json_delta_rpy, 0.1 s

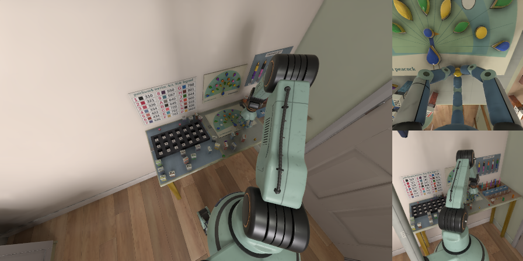R 415 -355 829, 0 0 -100, -52 -86 0, 15, tips 0 -14 146, 13 7 146, -14 8 146. Base. Camera 38 180 1532, 54 -25 -81, -42 -91 0

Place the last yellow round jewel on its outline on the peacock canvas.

{"arm": {"position": {"x": 0.1, "y": -0.1, "z": 2.6}, "grip": 0.00}}
